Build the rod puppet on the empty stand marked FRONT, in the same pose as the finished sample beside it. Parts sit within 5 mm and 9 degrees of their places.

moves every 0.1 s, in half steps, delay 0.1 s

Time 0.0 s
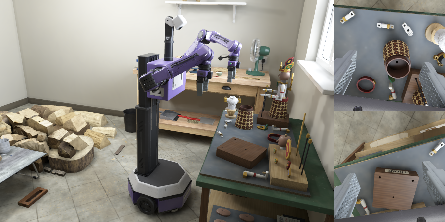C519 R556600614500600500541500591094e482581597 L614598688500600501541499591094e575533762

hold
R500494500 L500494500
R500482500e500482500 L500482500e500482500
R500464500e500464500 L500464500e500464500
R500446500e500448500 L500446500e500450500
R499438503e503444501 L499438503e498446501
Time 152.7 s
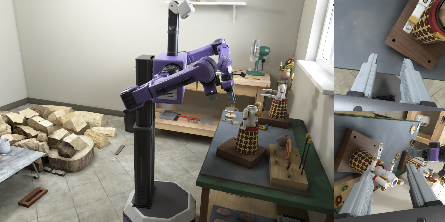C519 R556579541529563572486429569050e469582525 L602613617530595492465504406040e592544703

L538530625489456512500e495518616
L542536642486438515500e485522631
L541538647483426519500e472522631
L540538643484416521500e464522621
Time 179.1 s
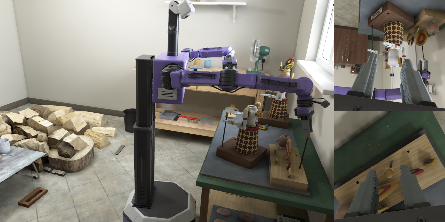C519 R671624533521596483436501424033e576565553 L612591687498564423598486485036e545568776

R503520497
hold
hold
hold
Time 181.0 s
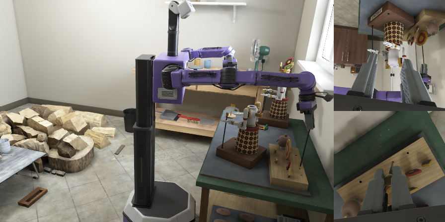C519 R672614533522596483435501424012e577563557 L612591687498564423598486485036e545568776

R463354541500532500500
R452350551501540502500
R442352559501550502500
R437356569501556502500
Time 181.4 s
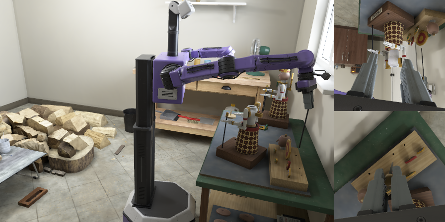C519 R668593538520596480426501433012e574550557 L612591687498564423598486485036e545568776

R431364575501562502500
R428370583501568504500
R420380590501572504500
R414390598501574502500
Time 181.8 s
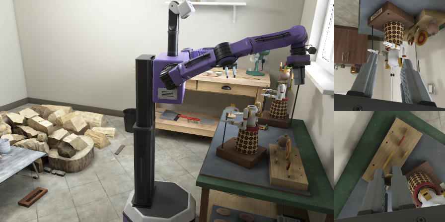C519 R656565551510596475406501465012e570536563 L612591687498564423598486485036e545568776

R405408610501574502500
R397426617501574504500
R391452624501572504500
R391478628501568504500e445444513
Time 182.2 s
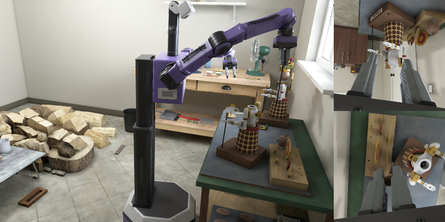C519 R641548569498596473400501509012e564525571 L612591687498564423598486485036e545568776

R391512630501564504500e450456490
R394542627503560503500e466478470
R401572616503550503500e489506446
R413590601503542503500
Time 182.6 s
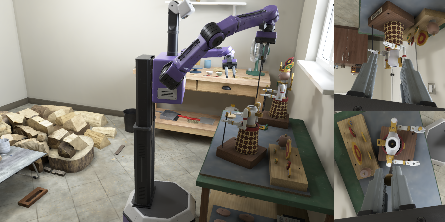C519 R624546589488596476409500542012e556517570 L612591687498564423598486485036e545568776

R435596574503530501500
R460592548503520501500
R480576526
R491558512
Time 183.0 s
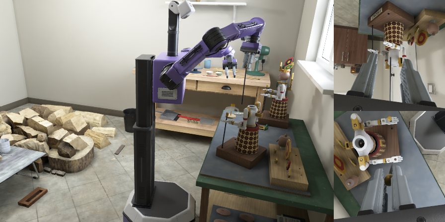C519 R610563606482596480422499563012e558523561 L612591687498564423598486485036e545568776

R497534503
hold
hold
hold
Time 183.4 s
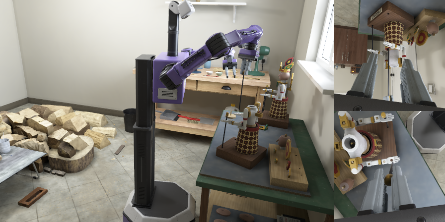C519 R609571607482596481423498564012e561527558 L612591687498564423598486485036e545568776

hold
R499510498498502501500
R498520494
R498528494496502501500
R501526496
